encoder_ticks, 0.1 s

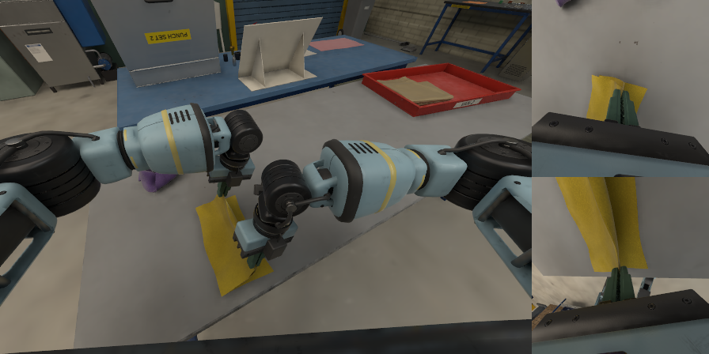R joints 111 22 -94 117 -88 70 -112, 343 14 57, -21 28 -94, 38 -86 -34, 3. L joints 114 13 -95 80 80 -103 89, 536 102 57, -3 36 -93, 37 -86 -34, 3. Torso joints 387. Base. Head -3 48. Camera 200 -4 488, 67 -3 -74, -5 -100 0
3308,2303,977,3378,1046,2843,772,3,3344,2195,963,2956,2963,875,3058,3,387,0,0,2048,2014,2595

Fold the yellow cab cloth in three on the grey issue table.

3271,2351,987,3380,1056,2802,711,4,3360,2133,906,2875,2990,864,3037,4,386,0,0,2048,2014,2595
